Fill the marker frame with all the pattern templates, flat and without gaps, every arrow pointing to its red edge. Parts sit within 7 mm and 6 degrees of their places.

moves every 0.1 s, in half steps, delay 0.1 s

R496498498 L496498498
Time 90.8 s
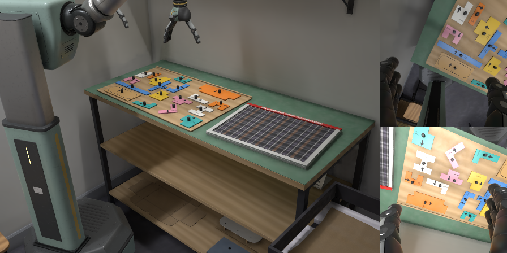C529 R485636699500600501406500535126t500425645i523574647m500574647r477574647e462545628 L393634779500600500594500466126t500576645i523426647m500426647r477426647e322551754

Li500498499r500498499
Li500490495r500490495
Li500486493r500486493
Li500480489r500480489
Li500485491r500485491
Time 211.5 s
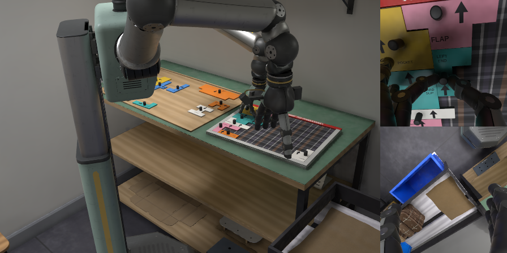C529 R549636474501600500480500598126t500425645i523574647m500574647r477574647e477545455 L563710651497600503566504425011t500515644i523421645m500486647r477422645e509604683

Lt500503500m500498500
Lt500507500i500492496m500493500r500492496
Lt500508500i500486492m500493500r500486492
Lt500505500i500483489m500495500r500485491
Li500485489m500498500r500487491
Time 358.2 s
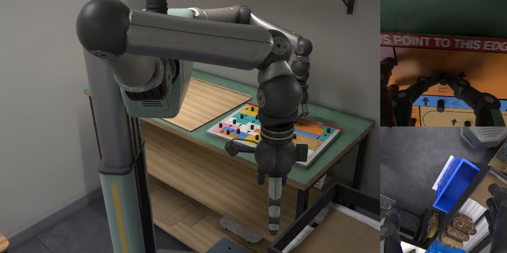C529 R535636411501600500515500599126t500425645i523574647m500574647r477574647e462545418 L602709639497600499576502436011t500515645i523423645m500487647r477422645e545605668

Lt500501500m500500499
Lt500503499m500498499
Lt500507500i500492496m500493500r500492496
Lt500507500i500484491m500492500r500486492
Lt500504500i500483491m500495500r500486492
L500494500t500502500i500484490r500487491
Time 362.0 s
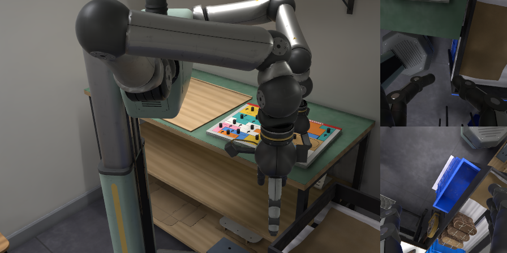C529 R535636410501600500515500599126t500425645i523574647m500574647r477574647e462545418 L575684533497600499577502436025t500522644i523400631m500479646r477398629e571583601

hold
hold
hold
hold
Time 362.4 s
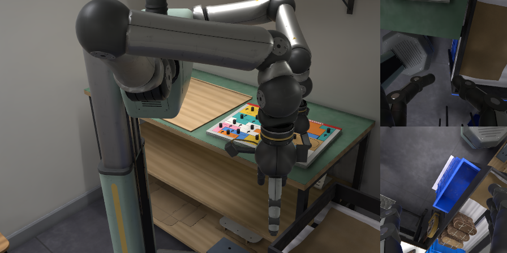C529 R535636411501600500515500599126t500425645i523574647m500574647r477574647e462545418 L575684533497600499577502436025t500522644i523400631m500479646r477398629e571583601

hold
hold
hold
hold
hold
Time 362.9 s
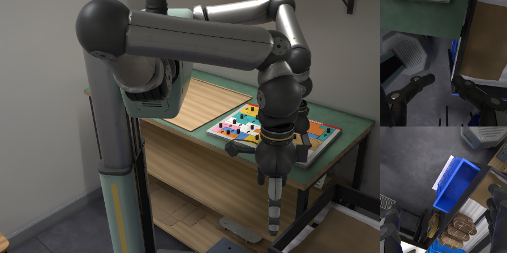C529 R535636411501600500515500599126t500425645i523574647m500574647r477574647e462545418 L575684533497600499577502436025t500522644i523400631m500479646r477398629e571583601

done
